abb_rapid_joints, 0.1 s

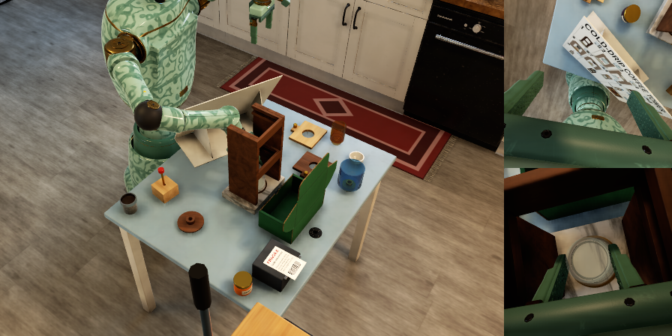R joints 96 42 -110 101 -153 71 -115, 599 -230 120, 53 -7 -84, -14 -99 0, 52. L joints 138 29 -99 97 163 -117 107, 449 115 444, 0 0 -100, 0 -100 0, 110. Torso joints 269. Base. Camera 1153 -1348 1402, -31 62 -72, 89 46 1
T_ROB_R: MoveAbsJ [96.0,42.3,-110.2,100.9,-153.1,70.6,-114.5], vmax, fine, tool0;
T_ROB_R: g_MoveTo 52.4;
T_ROB_L: MoveAbsJ [138.3,29.1,-99.5,97.3,163.1,-117.4,106.5], vmax, fine, tool0;
T_ROB_L: g_MoveTo 110.0;
Set_torso [268.9];
Set_base [0.0,0.0,0.0];

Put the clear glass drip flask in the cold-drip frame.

T_ROB_R: MoveAbsJ [95.2,42.1,-110.3,100.3,-153.5,70.0,-114.1], vmax, fine, tool0;
T_ROB_R: g_MoveTo 41.8;
Set_base [0.0,-0.1,0.0];
